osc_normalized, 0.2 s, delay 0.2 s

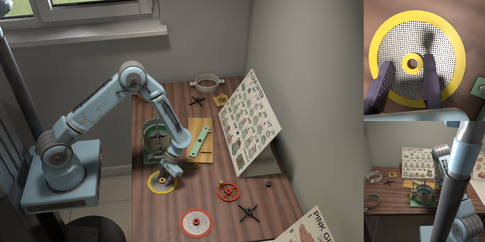R 448 -23 18, -49 -29 -82, -50 86 0, 40. Camera 468 -950 1153, 6 74 -67, 99 -12 -4

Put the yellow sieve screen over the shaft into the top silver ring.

[0.000, 0.000, 0.000, 0.000, 0.000, 0.000, 1.00]
